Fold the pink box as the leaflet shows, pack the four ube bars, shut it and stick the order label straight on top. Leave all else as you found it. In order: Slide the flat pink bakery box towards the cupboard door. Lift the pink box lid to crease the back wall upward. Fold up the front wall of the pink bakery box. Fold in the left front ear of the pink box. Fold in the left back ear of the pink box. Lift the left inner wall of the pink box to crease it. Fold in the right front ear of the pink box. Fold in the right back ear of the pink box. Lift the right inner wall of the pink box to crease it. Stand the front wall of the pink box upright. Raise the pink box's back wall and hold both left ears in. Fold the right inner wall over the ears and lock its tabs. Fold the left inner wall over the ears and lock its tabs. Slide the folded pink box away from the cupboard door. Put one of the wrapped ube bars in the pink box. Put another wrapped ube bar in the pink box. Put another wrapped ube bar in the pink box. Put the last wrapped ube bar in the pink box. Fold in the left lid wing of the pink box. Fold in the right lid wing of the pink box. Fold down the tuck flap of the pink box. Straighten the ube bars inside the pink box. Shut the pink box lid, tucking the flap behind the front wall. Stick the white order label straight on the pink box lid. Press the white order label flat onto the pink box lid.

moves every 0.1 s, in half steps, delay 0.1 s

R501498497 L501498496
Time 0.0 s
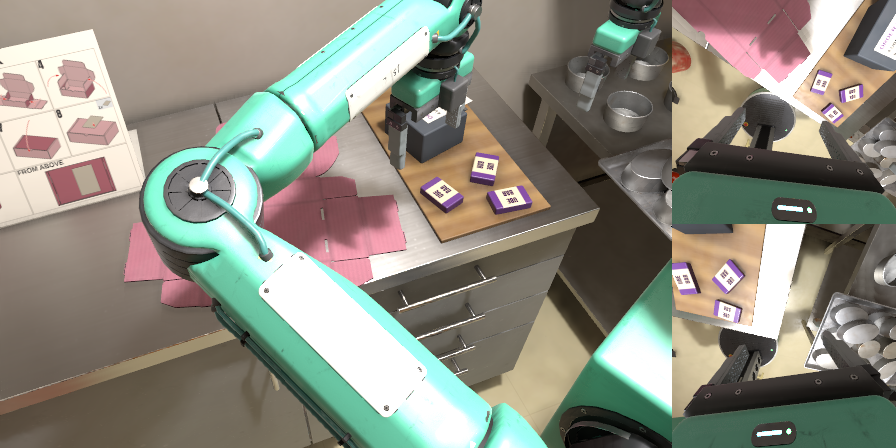C549 R610646442500600500572500569110e700611431 L531635402500600500573501569110e472591330

B500502499
R499498496 L499498498 B499509495
B497518490
B496527485
B495535481
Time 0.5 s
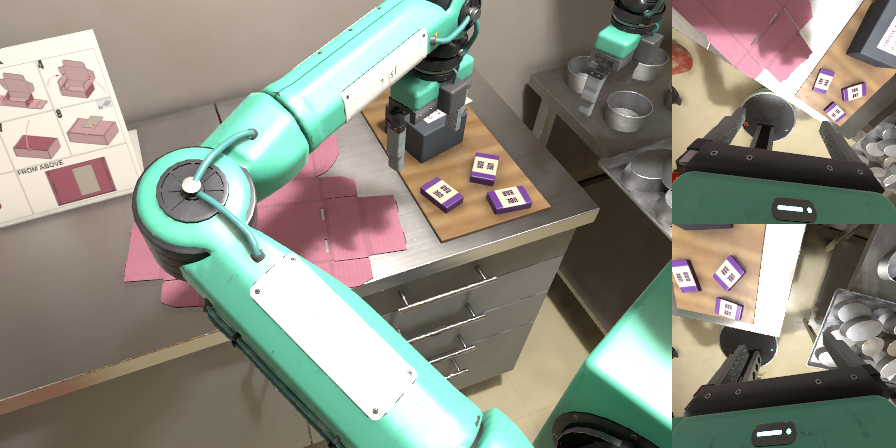C549 R609646436500600500574500567110e699610422 L530635398499600499575501567110e469591328

B494543476
B493549473
B493556469
B493560467
B492564465
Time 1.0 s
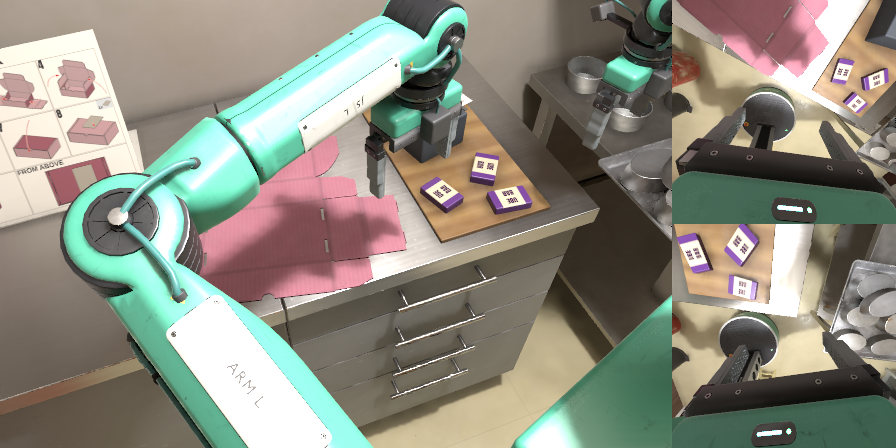C549 R606646413500600500581500559110e693611390 L522635384499600499581501558110e454591321

B492567463
B492568462
B492568462
B491567463
B492564465
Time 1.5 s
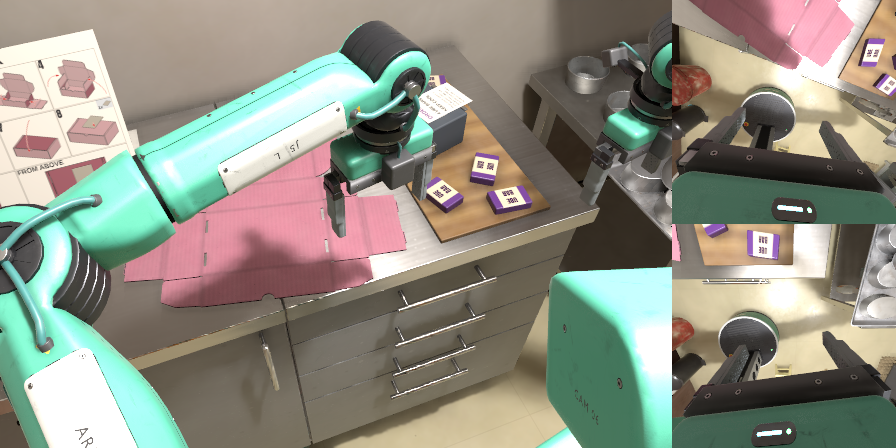C549 R597646383500600500589500546110e681611347 L510635366500600500589501546110e435591314

R501498497 B492561466
B493557468
B493552471
B494544476
B495537480
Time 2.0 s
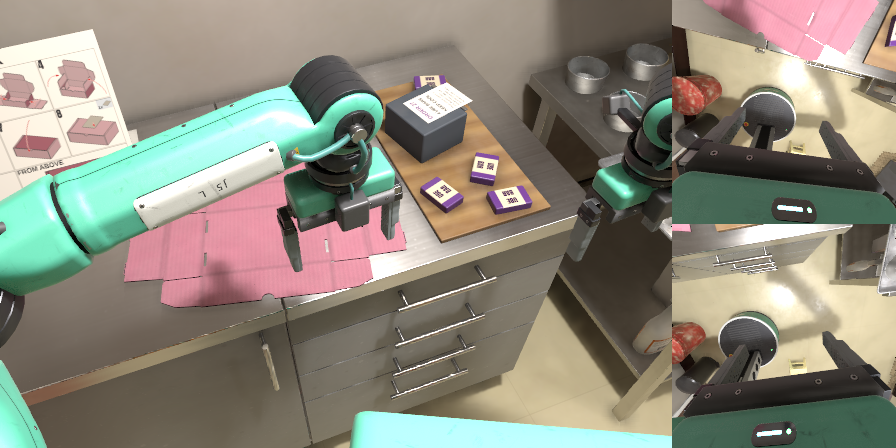C549 R587646360500600500593500536110e666611315 L499635353500600500594501535110e418591310

B496529484
B497520488
B498511493
hold
hold
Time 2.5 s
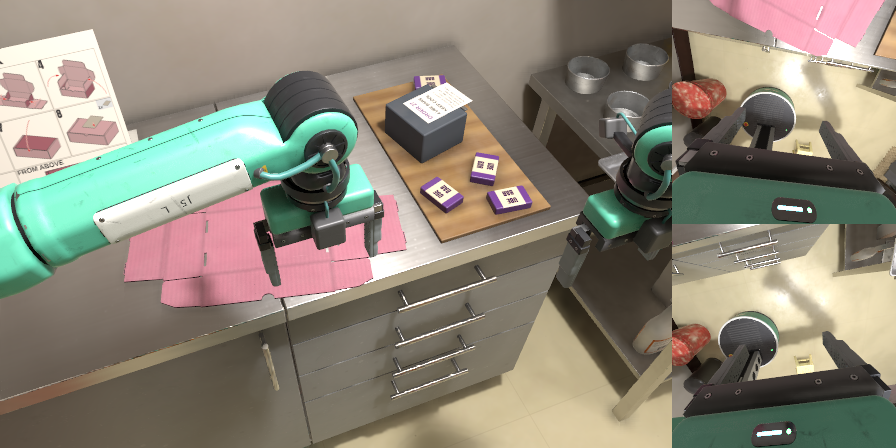C549 R584646353500600500595500532110e661611305 L495635349500600500595501532110e413591310

hold
hold
hold
L496498495
hold
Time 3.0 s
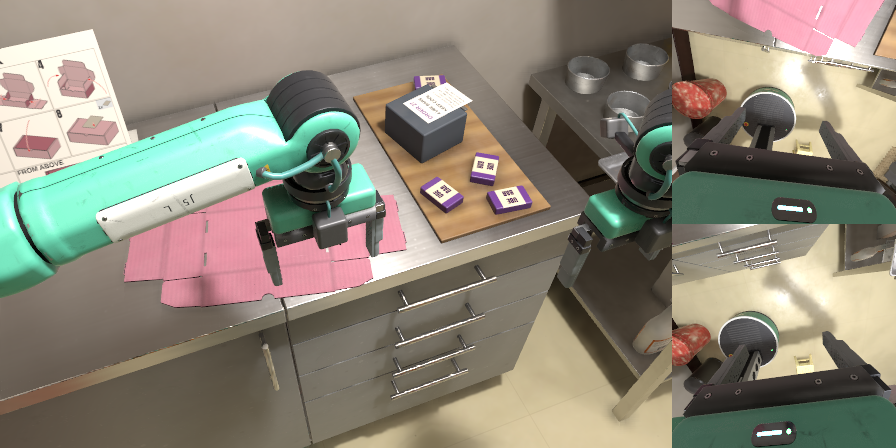C549 R584646353500600500595500532110e661611305 L495635349499600500595501532110e412591310

hold
R499500498 L499500498
R499506496e499508503 L499508496e503512501
R499518496e499520503 L499520496e503524501
R499530496e499532503 L497530497e503536501
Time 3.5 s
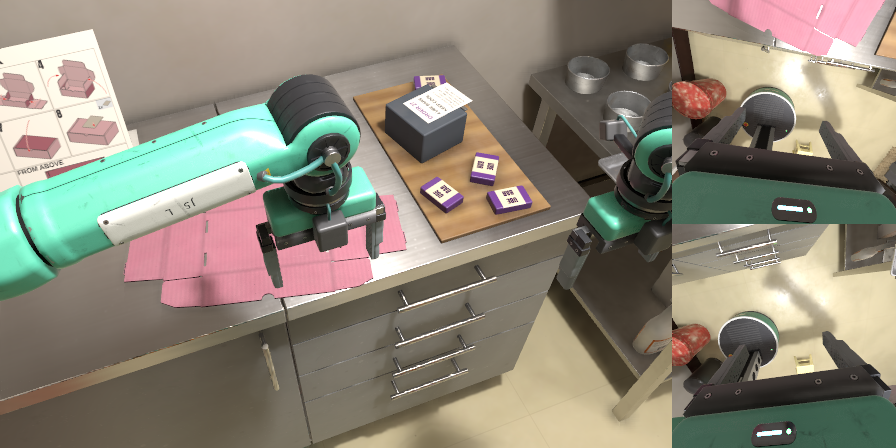C549 R584649353500600500595500532110e661613305 L495638349499600500595501532110e412593310

R499540498e499540503 L497540499e501544502
R497550499e500542500 L499550498e501548502
R497550497e500542500 L499550496e501548502
R499544496e499544503 L499544496e501546502
R499538498e499540503 L499538496e503542501
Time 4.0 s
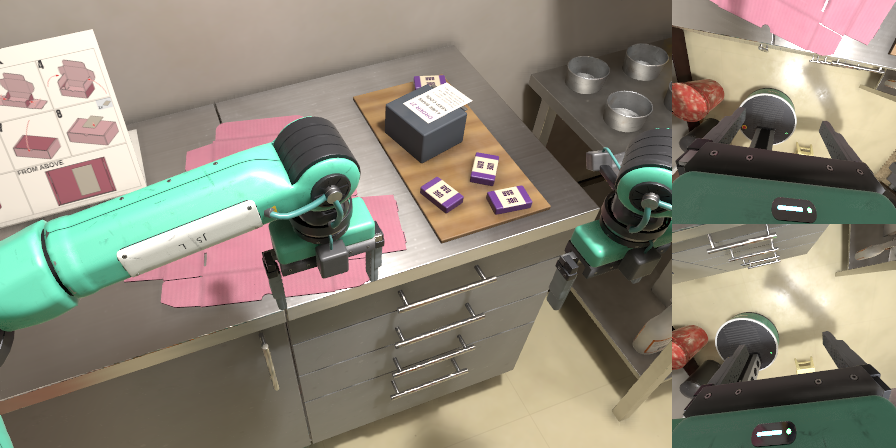C549 R584662353500600500595500532110e661625305 L495651349499600500595501532110e412605310

R499536498e499538503 L499536496e503542501
R499536498e499540503 L499538496e503542501
R499540496e499540503 L499540498e503542501
R499538498e498538501 L499538498e503542501
R499540498e499540503 L499540496e503544501
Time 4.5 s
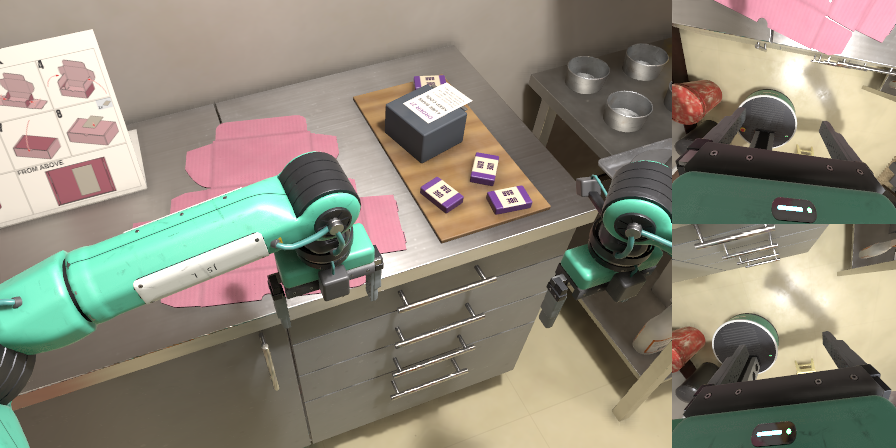C549 R584673353500600500595500532110e661636305 L495662349499600500595501532110e412617310

R499540496e499542503 L499540496e501546502
R499536496e499538503 L497538499e503542501
R499536498e499538503 L499538498e503540501
R499536498e499538503 L499538496e503542501
R499534498e499536503 L499532496e503540501
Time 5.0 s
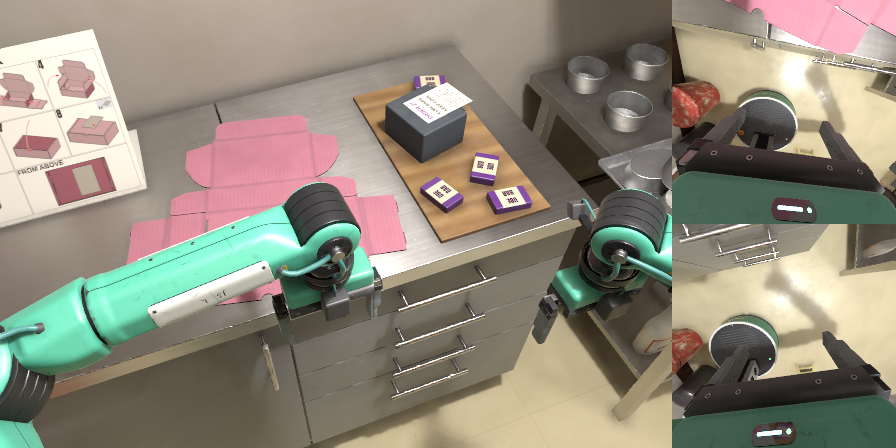C549 R584684353500600500595500532110e661648305 L495674349499600500595501532110e412628310

R499522498e497532503 L499522498e504534499
R499510496e499518503 L499510498
hold
hold
hold
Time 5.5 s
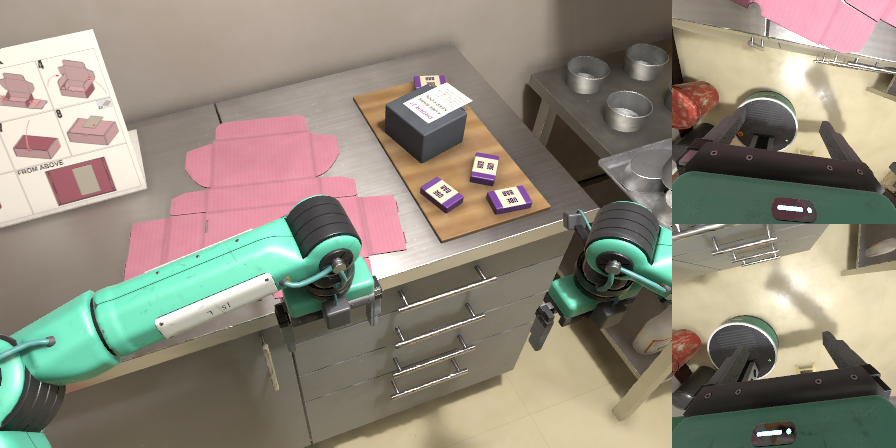C549 R584687353500600500595500532110e661652305 L495677349499600500595501532110e413632310

hold
R492500503502500499494 L492500503502500499493
R464494525507500502500 L465500527506504500500
R433490550511502502493 L432498555513510502491
R413486568514504504500 L411498573518512502500
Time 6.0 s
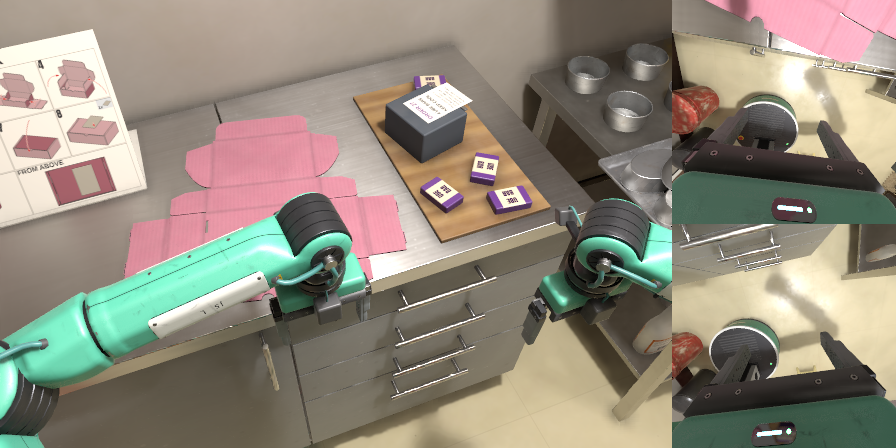C549 R574686361499600506595500531097e657645311 L486677358499600506596499527094e408633308

R405486575516504505492e437422568 L403498580520514502492
R405484575516502505500e430428566 L404496579520514504500
R406482577518502504493e423438566 L404496579520514504492
R405484575519502506500e422452563 L404496579520514504500
R405484575519502506493e418456558 L405496581520514504491
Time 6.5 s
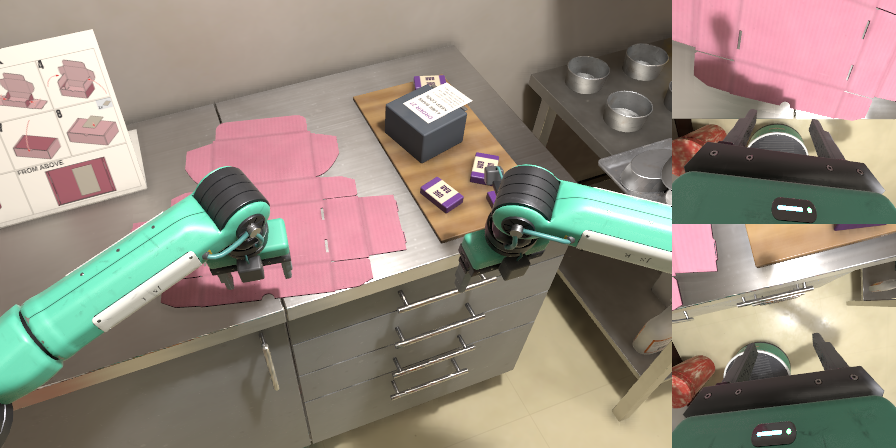C549 R548683382495598520596499529075e637627329 L459676381498597524599498513069e397636302

R405484575516504505500e415462554 L405496581520512502500
R404484577517504507493e411468554 L405496581522512501492
R405482575519502506500 L406494578522514503500
R405482575518502504492 L406494578520514504493
R405482575518502504500 L411496575520512502500
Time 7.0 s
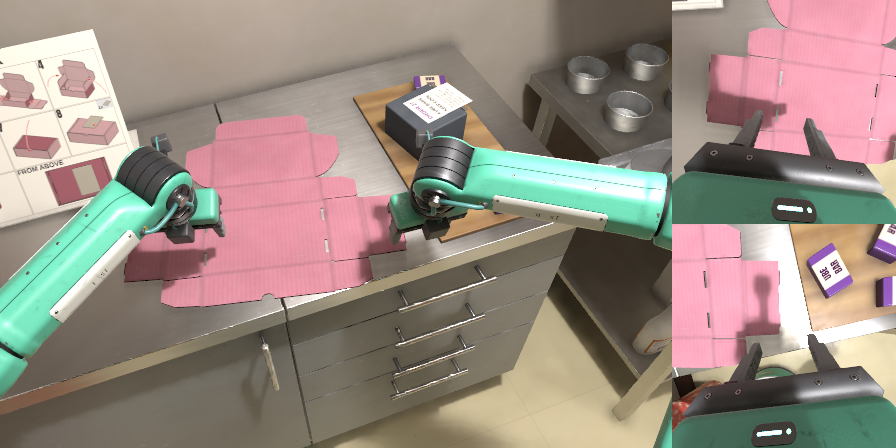C549 R525680400492594533596499527060e614619343 L436676401500592539600499502054e391641299

R406482577519502506494e403490537 L423496564518510502500
R412482570517504507500e407492532 L455496536511506502500
R425484559515504506500 L489494510
R457488536511500502500
R487494511
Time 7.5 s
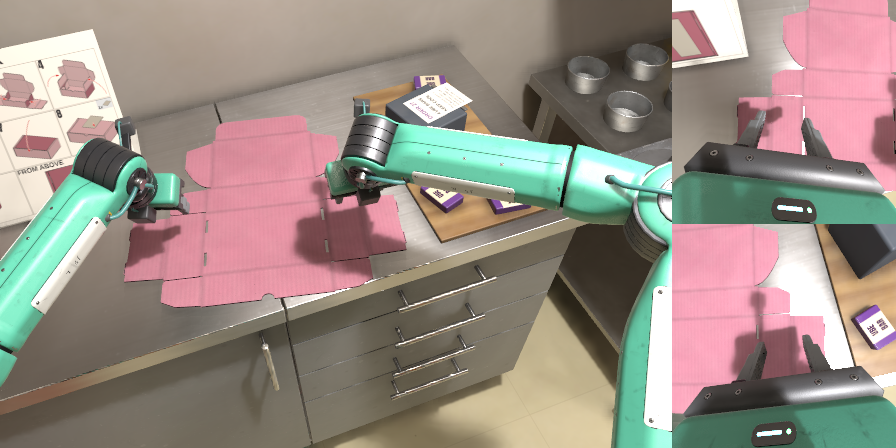C549 R504677417489589545597500525054e593617350 L425675410502588547600500497054e390644299

hold
hold
hold
hold
R501496497
hold
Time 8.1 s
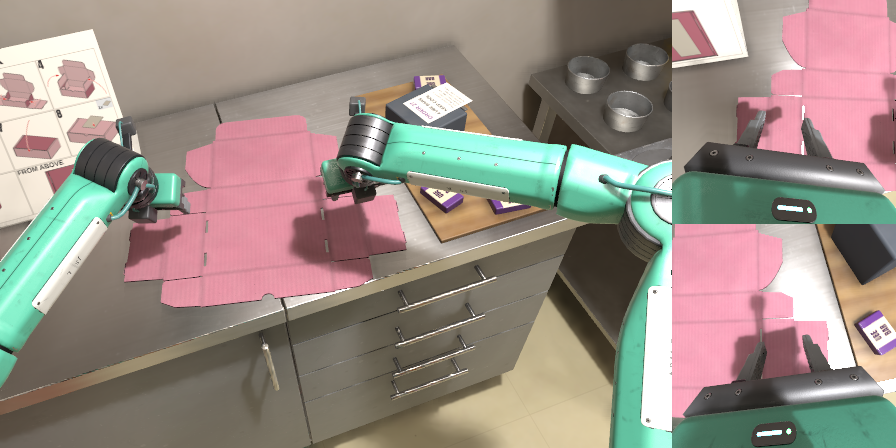C549 R504677417489588546597500525054e593617350 L425675410501588547600500497054e390644299

L501496496
hold
hold
hold
R499530498 L497532499
R497562499 L496562499
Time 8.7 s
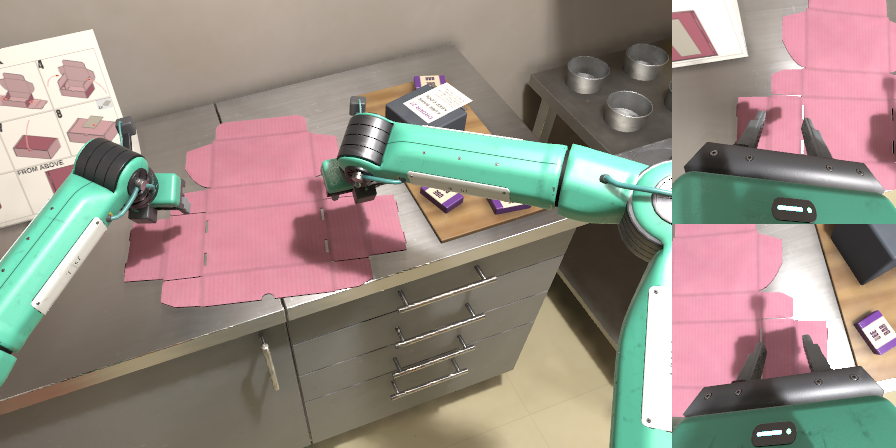C549 R504679417489588546597500525054e593618350 L425677410501588547600500497054e390645299

R498570501 L494572502
R497560499500498500500 L496562499
R499548496 L499548496
R501534497e490514508 L501534497
R501520497 L501520497
